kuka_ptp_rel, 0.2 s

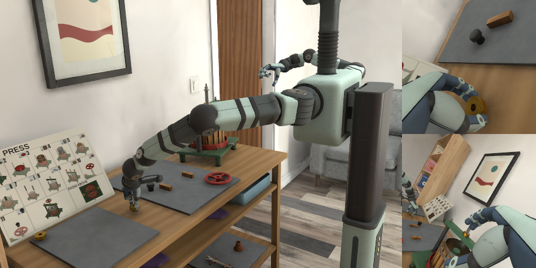R joints 107 92 92 104 38 -53 -81, 428 -301 357, 6 67 -74, 60 57 56, 60, tips 12 3 105, 20 75 105, 6 76 105, -8 34 55. L joints 98 59 36 59 8 -33 -91, 545 488 28, -1 1 -100, -87 48 1, 27, tips 12 -17 105, 20 -56 106, 6 -58 105, -8 -34 50. Torso joints 822. Base. Camera -359 1255 643, 58 -76 -30, -80 -60 -5

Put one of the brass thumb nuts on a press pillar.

R: GRIP(60.7)
L: PTP_REL {A1 12.04, A2 3.36, A3 -3.05, A4 11.53, A5 8.02, A6 7.57, A7 1.34}
L: GRIP(12.5)
L: SET_thumb({thumb_x -0.1, thumb_y -1.3, thumb_z 0.1})
L: SET_ring({ring_x 0.0, ring_y -1.0, ring_z -1.2})
